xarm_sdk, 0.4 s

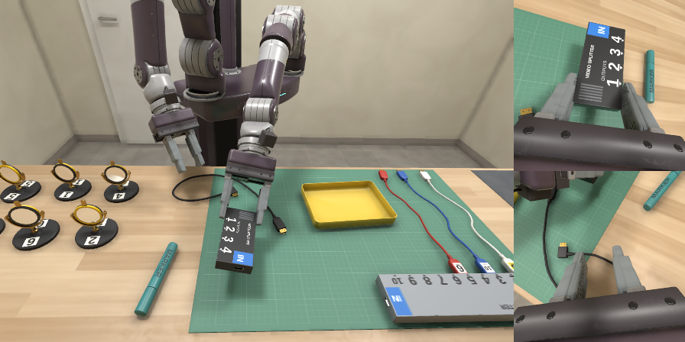R 305 -396 946, 67 -5 -74, -5 -100 3, 36. L 492 -399 926, 48 -64 -60, -70 -69 18, 60. Camera 784 -639 1305, -59 56 -58, 67 74 3
right.set_servo_cartesian([305.4, -396.0, 946.3, 177.7, -41.8, -1.2])
right.set_gripper_position(328)
left.set_servo_cartesian([491.6, -398.7, 926.1, 163.2, -51.4, -32.0])
left.set_gripper_position(540)

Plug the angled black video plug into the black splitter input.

right.set_servo_cartesian([306.2, -382.1, 939.7, 175.5, -36.1, -1.0])
left.set_servo_cartesian([471.6, -351.7, 929.6, 161.2, -66.2, -39.8])
left.set_gripper_position(449)
